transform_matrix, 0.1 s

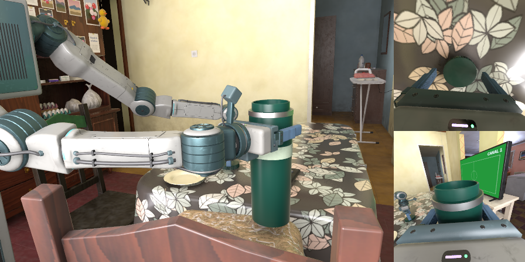R 828 151 313, 43 90 -1, 90 -43 0, 85. L 540 711 35, 0 0 -100, 21 -98 0, 110. Camera 927 -467 454, -41 89 -22, 91 41 -6
right matrix: 0.003 0.904 0.428 0.828 0.005 -0.428 0.904 0.151 1.000 0.000 -0.006 0.313; gripper: 0.085
left matrix: 0.978 0.207 0.001 0.540 0.207 -0.978 0.002 0.711 0.001 -0.002 -1.000 0.035; gripper: 0.110

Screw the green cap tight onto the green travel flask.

right matrix: 0.001 0.904 0.427 0.827 0.004 -0.427 0.904 0.151 1.000 0.001 -0.005 0.315; gripper: 0.075
left matrix: 0.978 0.207 0.003 0.540 0.207 -0.978 0.005 0.711 0.004 -0.004 -1.000 0.019
